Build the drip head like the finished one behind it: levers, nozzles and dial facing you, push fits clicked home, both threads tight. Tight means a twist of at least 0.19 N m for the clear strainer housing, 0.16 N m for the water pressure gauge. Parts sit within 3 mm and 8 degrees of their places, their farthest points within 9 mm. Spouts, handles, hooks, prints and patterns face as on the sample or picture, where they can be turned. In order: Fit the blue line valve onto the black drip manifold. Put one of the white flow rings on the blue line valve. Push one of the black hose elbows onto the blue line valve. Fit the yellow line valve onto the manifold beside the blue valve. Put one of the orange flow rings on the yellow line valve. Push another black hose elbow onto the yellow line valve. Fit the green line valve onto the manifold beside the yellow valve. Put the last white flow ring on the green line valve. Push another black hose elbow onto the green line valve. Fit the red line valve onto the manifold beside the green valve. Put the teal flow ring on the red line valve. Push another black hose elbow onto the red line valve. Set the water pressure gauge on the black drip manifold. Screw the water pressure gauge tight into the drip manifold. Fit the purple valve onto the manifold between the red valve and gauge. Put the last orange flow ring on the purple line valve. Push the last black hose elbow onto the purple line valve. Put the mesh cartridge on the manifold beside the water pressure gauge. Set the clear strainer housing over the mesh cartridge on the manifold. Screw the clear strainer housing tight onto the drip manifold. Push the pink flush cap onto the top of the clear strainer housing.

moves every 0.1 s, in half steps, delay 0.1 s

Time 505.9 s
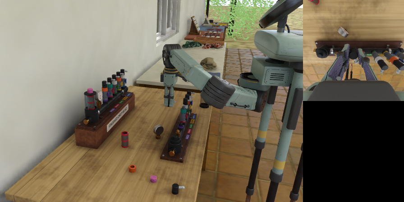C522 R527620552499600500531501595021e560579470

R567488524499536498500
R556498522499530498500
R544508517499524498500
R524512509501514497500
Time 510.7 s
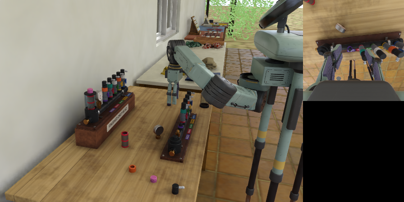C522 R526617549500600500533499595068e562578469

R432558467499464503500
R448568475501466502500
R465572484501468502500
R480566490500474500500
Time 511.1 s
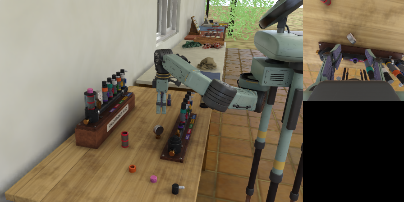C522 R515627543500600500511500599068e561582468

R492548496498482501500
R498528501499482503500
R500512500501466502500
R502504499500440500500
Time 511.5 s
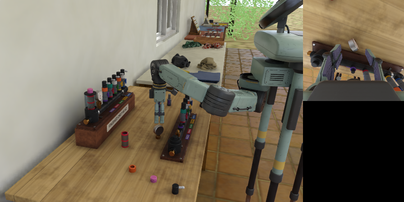C522 R512637542500600500492500600068e561585467

R500500500500412500500
R500498500500394500500
R500500500500386500500
R500500500500384500500e503488503
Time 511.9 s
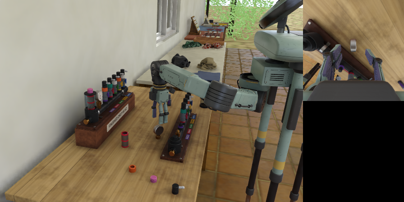C522 R512637542500600500433500574068e563579468

R500500500500386500500
R500500500500384500500e497506499
R500498500500382500500e500500500
R500500500500392500500e500500500
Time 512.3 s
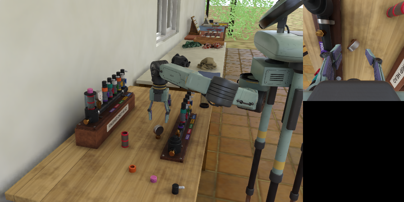C522 R512637542500600500400500501068e563579468

R499500498500412500500e497510499
R502500499500438500500
R500502500500468500500
R500500500500488500500
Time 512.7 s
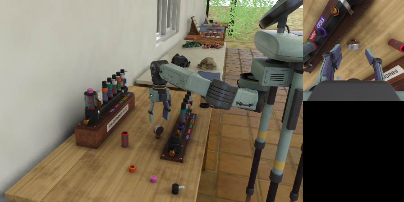C522 R512637542500600500413500450068e563580467

hold
hold
R500510500
R503522501
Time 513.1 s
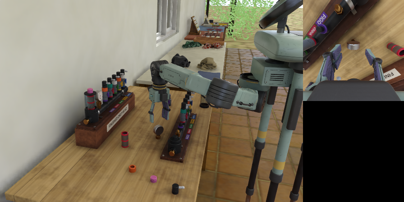C522 R512638542500600500416500445068e563579467

R503542501500502500500
R500554500
R500556500500502500500
R500550500500502500470
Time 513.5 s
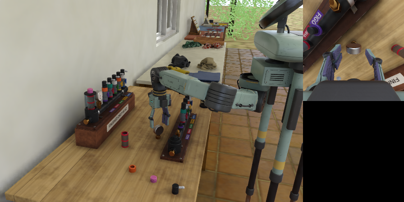C522 R512648542500600500416500446068e562584467

R500532500
R500516500
hold
hold
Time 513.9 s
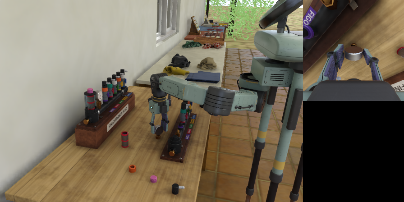C522 R512653542500600500415500447051e561586466

R500500500
hold
hold
hold
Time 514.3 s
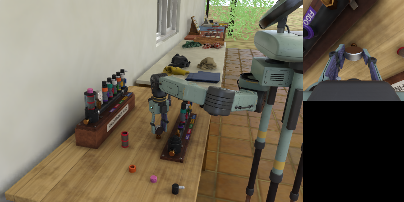C522 R512653542500600500415500447048e561586466

R500488500
R500474500500504500500
R501448497500514500500
R508428493500524500500
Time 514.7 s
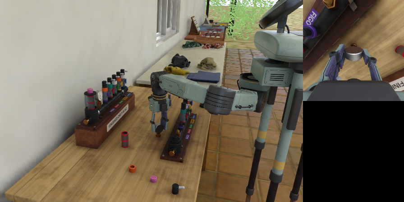C522 R512647542500600500413500451048e562584466

R520414485500530500500
R536412474500536500500
R556434459497536499500e550494467
R571458447499536498500e563510456
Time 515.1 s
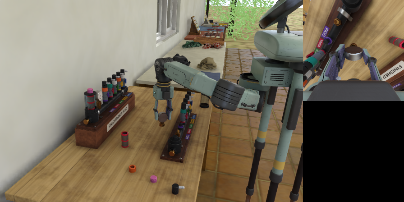C522 R518632538500600500405500470048e567579464

R575480446499534498500
R568492450499530498500
R550504465499520498500
R529508478499514498500
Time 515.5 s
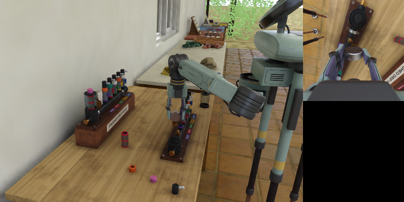C522 R532628527500600500400500492048e581582455

R513508489499516498500
R505504496500528500500e503508497
R500502500500560500500e501496502
R500500500500594500500e504490501
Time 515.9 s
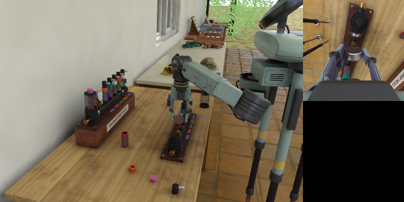C522 R534629525500600500402500517048e585585452

R500500500500610500500e500500500
R500500500500616500500e499504498
R500500500500616500500e496510499
R500498500500618500500e502498499
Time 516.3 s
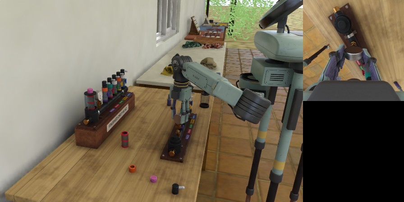C522 R534629525500600499445500584048e585585452

R500500500500614500500e500500500
R500500500500612500500e501496502
R500500500500594500500e497508499
R500498500500570500500
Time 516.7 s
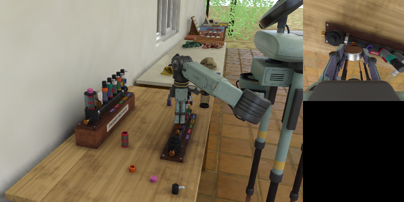C522 R534629525499600500511500599048e585585452

R500498500500540500500
R500500500500516500500
R500500500
hold
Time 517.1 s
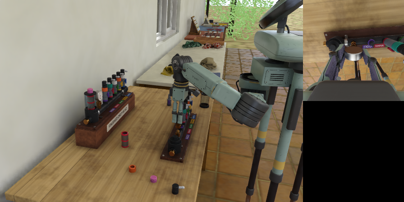C522 R534629525499600500536500593048e584588452

R500500500500500500500
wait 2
R500508500
R499516498500502500500
R499520498
R500518500
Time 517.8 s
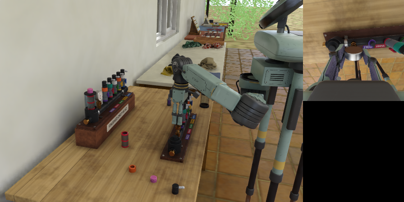C522 R534631525499600500537500593048e584589452

R502518499
R500516500
hold
hold
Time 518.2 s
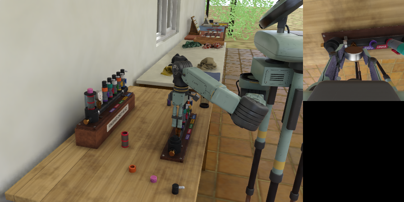C522 R534634525499600500537500593048e584591451

R500500500
hold
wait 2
R500500500500500500513
hold
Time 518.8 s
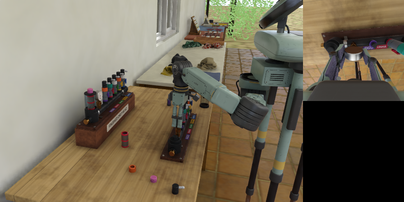C522 R534634525499600500537500593050e584591451

hold
hold
hold
R500502500500490500500
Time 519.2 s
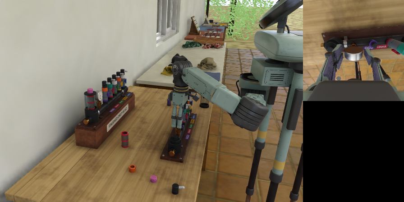C522 R534634525499600500537501593061e584591451

R500504500500476500500
R499504498500442500500
R499502498500410500500
R500500500500390500500
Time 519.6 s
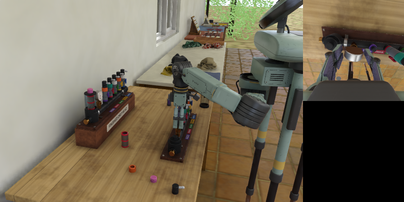C522 R534635525499600500509500600061e585589451

R500498500500386500500e522444510
R500500500500382500500
R500500500500384500500e510474505
R500500500500384500500e506488500
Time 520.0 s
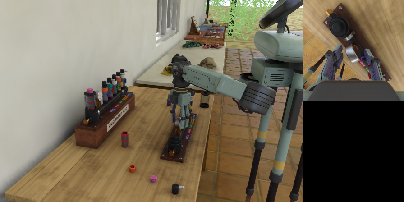C522 R534635525500600499425501566061e589577454

R500500500500384500500e502498499
R500500500500386500500e502500499
R500500500500384500500e499504498
R499500498500384500500e497508499
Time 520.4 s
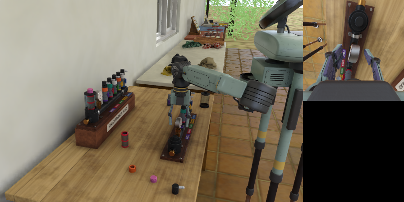C522 R534635525500600500400500490061e589577454

R500500500500382500500e500502500
R500500500500384500500e499506498
R500500500500384500500e503492503
R500500500500386500500e501498502
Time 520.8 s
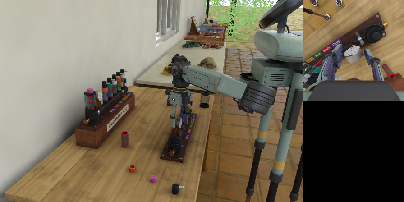C522 R534635525501600500433500426061e589577453

R500500500498382501500e500498500
R500500500500384500500e500502500
R500500500500382500500e497506499
R500500500500384500500e500500500
